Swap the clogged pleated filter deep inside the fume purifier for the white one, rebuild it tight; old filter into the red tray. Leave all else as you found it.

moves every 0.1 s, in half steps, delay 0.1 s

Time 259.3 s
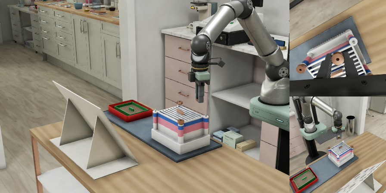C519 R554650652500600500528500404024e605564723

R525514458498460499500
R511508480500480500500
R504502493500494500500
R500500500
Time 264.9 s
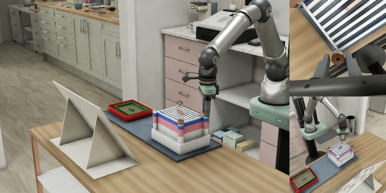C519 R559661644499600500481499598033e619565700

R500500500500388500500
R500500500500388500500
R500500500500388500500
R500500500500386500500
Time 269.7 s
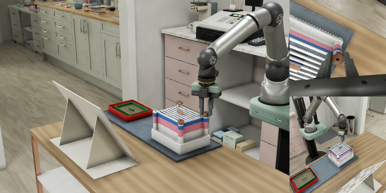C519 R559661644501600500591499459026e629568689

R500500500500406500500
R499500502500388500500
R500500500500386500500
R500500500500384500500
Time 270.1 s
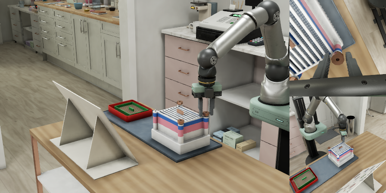C519 R559661644500600501597500526033e626566692

R500500500500384500500
R500500500501384498500
R500500500501384498500
R500500500500384500500
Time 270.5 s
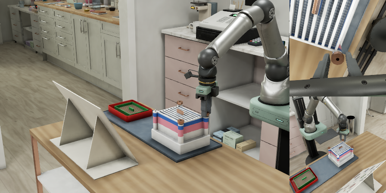C519 R559661644500600501541499591033e622565697

R500500500498384499500
R500500500500384500500
R497500501500384500500
R500500500500384500500
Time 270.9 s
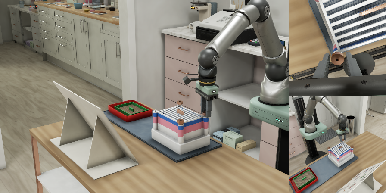C519 R559661644499600500455499589033e618565701

R500500500500384500500
R503500499500386500500
R500500500500386500500
R500500500500384500500
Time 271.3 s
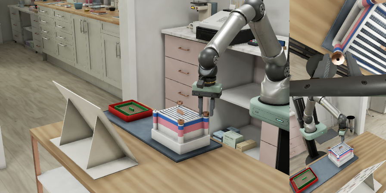C519 R559661644499600500403499523033e614565705

R500500500500384500500
R500500500500384500500
R500500500500384500500
R500500500500384500500
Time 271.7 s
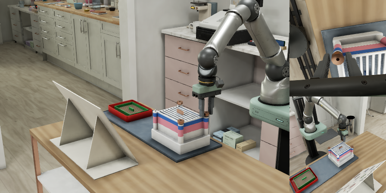C519 R559661644500600499421499439033e609565710

R500500500500384500500
R500500500500384500500
R500500500500384500500
R500502500500384500500
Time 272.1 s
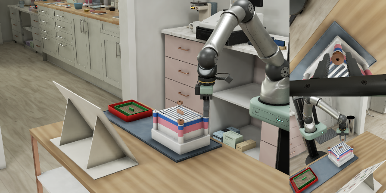C519 R559661644500600500497500400033e604567714

R500500500500394500500
R500500500500434500500
R500500500500486500467
R500500500500546500500
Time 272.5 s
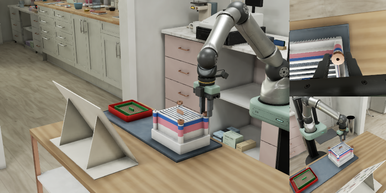C519 R558661644500600500556500417033e599569718

R500500500500592500500
R500500500500612500500
R500500500500616500500
R500500500500618500500
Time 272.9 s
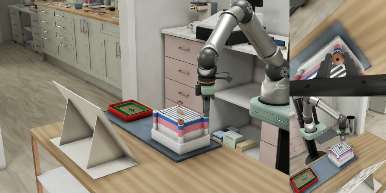C519 R559661644500600500491500400025e603568715

R500500500500616500500
R500500500500616500500
R500500500500616500500
R500500500500616500500
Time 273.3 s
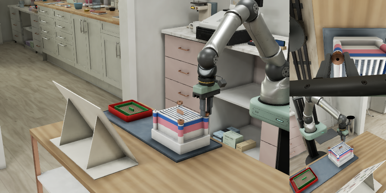C519 R559661644500600499417500445025e608566710

R500500500500614500500
R500500500502614501500
R500500500502616501500
R500500500500616500500
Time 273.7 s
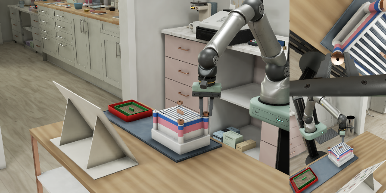C519 R559661644499600500404499528025e613565706

R500500500500616500500
R500500500500616500500
R500500500500616500500
R500500500500616500500
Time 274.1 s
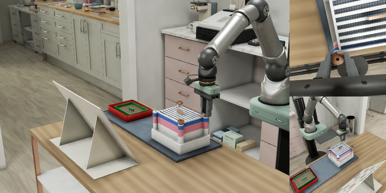C519 R559661644500600500461500592025e617565702

R500500500500616500500
R500500500502616501500
R500500500502616501500
R500500500502616501500
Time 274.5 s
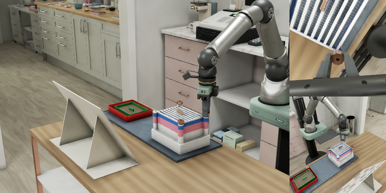C519 R559661644500600500547500588025e621565697

R500500500500616500500
R500500500500616500500
R500500500502616501500
R500500500502616501500
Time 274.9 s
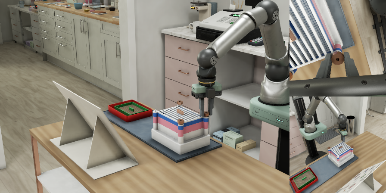C519 R559661644500600500598500520025e625566693

R500500500500606500500
R500500500500566500500
R500500500500524500500
hold
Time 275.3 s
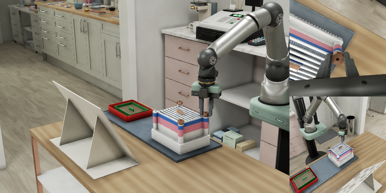C519 R559661644501600500591500459025e628568689

hold
R500500500500450500510
R500500500500402500508
R500500500500386500500
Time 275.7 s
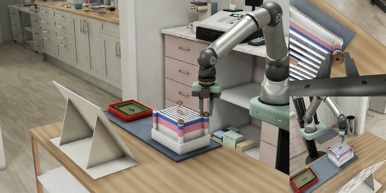C519 R559661644500600500598500483035e628567689

R500500500500386500500
R499500502500386500500
R499500502501386498500
R500500500501384498500
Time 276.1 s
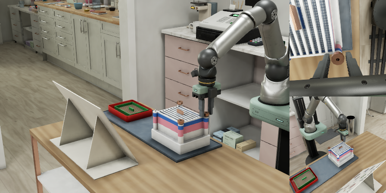C519 R559661644500600501577500564033e624566694

R500500500500384500500
R500500500500386500500
R500500500500386500500
R500500500498386499500
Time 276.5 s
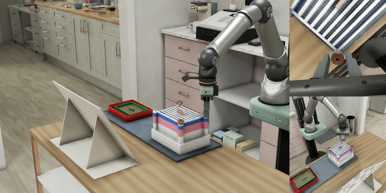C519 R559661644499600501500499600033e620565699

R500498500500386500500
R500500500500386500500
R500500500501386498500
R500500500500386500500
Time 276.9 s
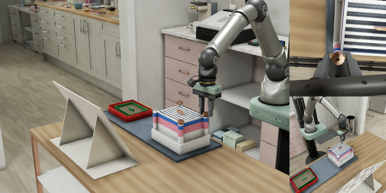C519 R559661644499600500423500564033e616565703

R500500500500386500500
R500500500500384500500
R500500500500386500500
R500500500500386500500
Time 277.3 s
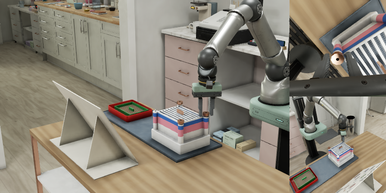C519 R558661644499600500402499482033e611565707

R500500500500384500500
R500502500500386500500
R500502500500386500500
R500500500500386500500
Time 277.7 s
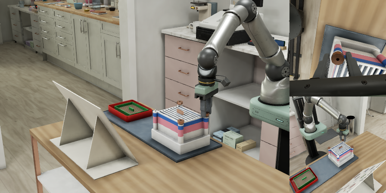C519 R559661644500600500450500413033e607566712

R500500500500384500500
R502500501500386500500
R500500500498394499500
R500500500499434497500
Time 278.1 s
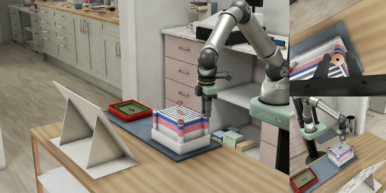C519 R559661644500600500534500406033e601568716

R500500500501486498467
R500500500500544500500
R500500500500592500500
R500500500502612501500
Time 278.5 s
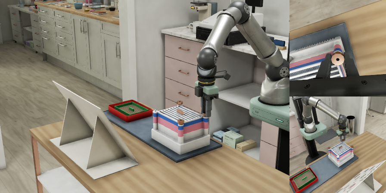C519 R559661644501600499529499404025e600569717

R500500500502616501500
R500500500500616500500
R500500500500614500500
R500500500502614501500
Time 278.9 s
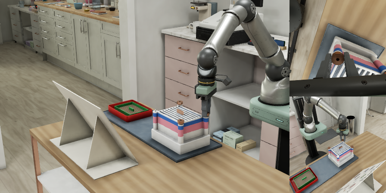C519 R559661644500600499445499416025e606567712

R500500500502616501500
R500500500500614500500
R500500500500614500500
R500500500500614500500
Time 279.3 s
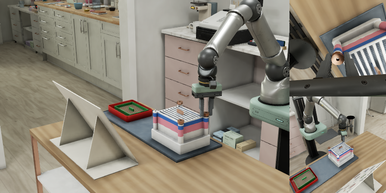C519 R559661644499600499401499488025e611565708

R500500500500614500500
R500500500500616500500
R500500500500614500500
R500500500500614500500
